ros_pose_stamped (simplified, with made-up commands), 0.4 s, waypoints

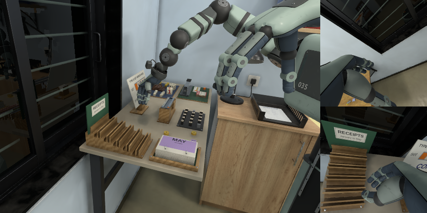R 589 -274 1003, 15 43 -89, 51 -81 -30, 18, tips 13 24 104, 18 55 105, 3 54 105, -11 55 102. L 493 241 1245, 0 0 -100, -100 0 0, 81, tips 13 10 103, 18 -89 104, 3 -89 105, -11 -90 102. Base. Camera 661 472 1315, -17 -90 -40, -98 15 8
right_pose: {position: {x: 0.5890, y: -0.2740, z: 1.0028}, orientation: {x: -0.942, y: -0.242, z: -0.130, w: 0.193}}
right_gripper: {position: 0.0175}
right_thumb: {thumb_x: 0.0126, thumb_y: 0.0244, thumb_z: 0.1045}
right_index: {index_x: 0.0176, index_y: 0.0547, index_z: 0.1053}
right_middle: {middle_x: 0.0030, middle_y: 0.0543, middle_z: 0.1049}
right_ring: {ring_x: -0.0105, ring_y: 0.0552, ring_z: 0.1022}
left_pose: {position: {x: 0.4927, y: 0.2413, z: 1.2448}, orientation: {x: 0.707, y: -0.707, z: -0.001, w: 0.001}}
left_gripper: {position: 0.0806}
left_thumb: {thumb_x: 0.0126, thumb_y: 0.0103, thumb_z: 0.1033}
left_index: {index_x: 0.0177, index_y: -0.0890, index_z: 0.1043}
left_middle: {middle_x: 0.0034, middle_y: -0.0895, middle_z: 0.1053}
left_ring: {ring_x: -0.0106, ring_y: -0.0901, ring_z: 0.1021}
base: {forward: 0.0000, left: 0.0000, turn_left: 0.000}

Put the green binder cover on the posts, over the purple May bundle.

right_pose: {position: {x: 0.6760, y: -0.2873, z: 1.0264}, orientation: {x: -0.909, y: -0.402, z: -0.106, w: 0.045}}
right_gripper: {position: 0.0181}
right_thumb: {thumb_x: 0.0127, thumb_y: 0.0241, thumb_z: 0.1045}
right_ring: {ring_x: -0.0105, ring_y: 0.0559, ring_z: 0.1022}
left_pose: {position: {x: 0.4925, y: 0.2416, z: 1.2447}, orientation: {x: 0.707, y: -0.707, z: 0.000, w: 0.000}}
